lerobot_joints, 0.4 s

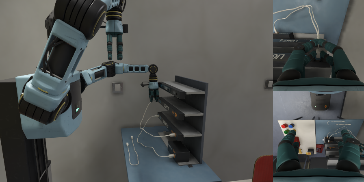R joints 150 22 -91 88 148 -110 -13, 278 -46 576, 0 0 -100, 0 100 0, 112, tips 19 -66 131, 19 66 131, -19 66 131, -19 -66 131. L joints 113 53 -115 66 105 -86 -79, 558 414 282, 5 0 -100, -2 100 0, 0, tips 19 5 131, 19 -5 132, -19 -12 130, -19 11 130. Torso joints 801. Base. Camera 264 -735 564, 14 97 -18, 99 -14 0
{"right_j1.pos": 150.0, "right_j2.pos": 22.2, "right_j3.pos": -90.7, "right_j4.pos": 88.2, "right_j5.pos": 147.5, "right_j6.pos": -110.4, "right_j7.pos": -13.2, "right_grip.pos": 100, "right_thumb_x.pos": 18.6, "right_thumb_y.pos": -65.9, "right_thumb_z.pos": 131.1, "right_index_x.pos": 18.6, "right_index_y.pos": 65.7, "right_index_z.pos": 131.2, "right_middle_x.pos": -18.6, "right_middle_y.pos": 65.7, "right_middle_z.pos": 131.2, "right_ring_x.pos": -18.6, "right_ring_y.pos": -65.7, "right_ring_z.pos": 131.2, "left_j1.pos": 112.5, "left_j2.pos": 53.0, "left_j3.pos": -115.4, "left_j4.pos": 66.2, "left_j5.pos": 104.7, "left_j6.pos": -86.5, "left_j7.pos": -79.0, "left_grip.pos": 0, "left_thumb_x.pos": 18.9, "left_thumb_y.pos": 4.9, "left_thumb_z.pos": 131.3, "left_index_x.pos": 18.6, "left_index_y.pos": -4.9, "left_index_z.pos": 132.1, "left_middle_x.pos": -18.6, "left_middle_y.pos": -11.9, "left_middle_z.pos": 130.3, "left_ring_x.pos": -18.6, "left_ring_y.pos": 10.9, "left_ring_z.pos": 130.2, "t1.pos": 801.0, "forward.pos": 0.0, "left.pos": 0.0, "turn_left.pos": 0.0}

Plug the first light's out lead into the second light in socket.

{"right_j1.pos": 149.7, "right_j2.pos": 22.1, "right_j3.pos": -90.8, "right_j4.pos": 87.9, "right_j5.pos": 147.3, "right_j6.pos": -110.4, "right_j7.pos": -13.4, "right_grip.pos": 100, "right_thumb_x.pos": 18.6, "right_thumb_y.pos": -65.8, "right_thumb_z.pos": 131.2, "right_index_x.pos": 18.6, "right_index_y.pos": 65.7, "right_index_z.pos": 131.2, "right_middle_x.pos": -18.6, "right_middle_y.pos": 65.7, "right_middle_z.pos": 131.2, "right_ring_x.pos": -18.6, "right_ring_y.pos": -65.7, "right_ring_z.pos": 131.2, "left_j1.pos": 112.1, "left_j2.pos": 52.5, "left_j3.pos": -115.1, "left_j4.pos": 65.4, "left_j5.pos": 104.6, "left_j6.pos": -86.1, "left_j7.pos": -79.2, "left_grip.pos": 0, "left_thumb_x.pos": 19.0, "left_thumb_y.pos": -17.0, "left_thumb_z.pos": 118.0, "left_index_x.pos": 18.6, "left_index_y.pos": 28.4, "left_index_z.pos": 108.5, "left_middle_x.pos": -18.6, "left_middle_y.pos": 17.2, "left_middle_z.pos": 113.4, "left_ring_x.pos": -18.6, "left_ring_y.pos": -18.2, "left_ring_z.pos": 112.4, "t1.pos": 801.1, "forward.pos": 0.1, "left.pos": 0.0, "turn_left.pos": 0.0}
